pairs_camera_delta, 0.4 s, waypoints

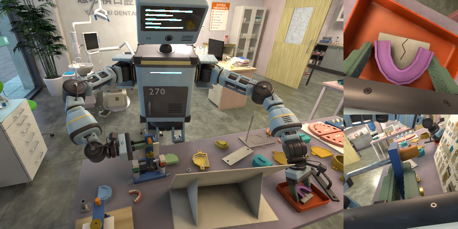R -94 116 719, 95 -14 26, 29 56 -77, 11. L 572 348 760, 21 97 8, -87 22 -43, 88. Base. Camera 678, 2 -88 -48

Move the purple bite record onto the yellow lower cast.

R: position x=+0 y=+0 z=+0 rotation rx=-0.1 ry=+0.0 rz=+0.0 grip=-1 | L: position x=+5 y=-12 z=-16 rotation rx=+0.1 ry=+0.1 rz=-0.1 | base forward=+0 left=+0 turn_left=+0.0
